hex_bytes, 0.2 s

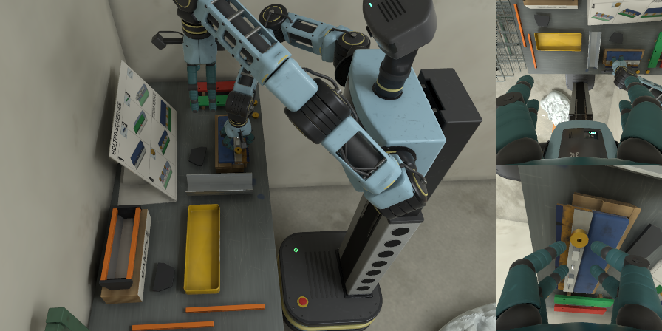R -29 1035 892, -4 98 19, -97 1 -23, 31, tips 19 -24 131, 19 23 131, -19 23 131, -19 -23 131. L -90 581 662, 0 100 0, -5 0 100, 112, tips 19 66 131, 19 -66 131, -19 -66 131, -19 66 131. Base. Camera 1125, 1 80 61, 100 -1 0

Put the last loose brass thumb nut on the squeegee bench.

8157AE7F593D7AAD05AF48008008008008008008008008008008008007FF7FB801800800800000800800800800800800800800800800800800800800800
